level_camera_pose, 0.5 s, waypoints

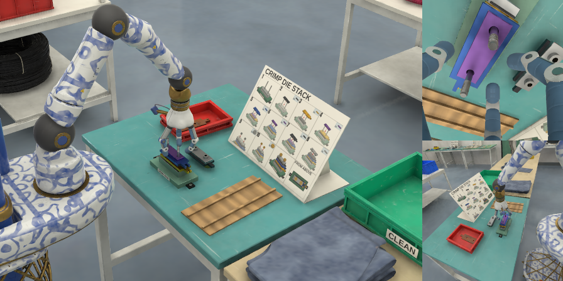R -90 1181 1766, -2 100 -2, 81 3 59, 56, tips 0 -55 147, 23 14 147, -23 13 147. Base. Camera 1279, 1 55 84, 100 -1 0
R477795692498600498581503559056t500500500i500500500m500500500 B500500500

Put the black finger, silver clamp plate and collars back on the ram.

R484785697498600499581502559056
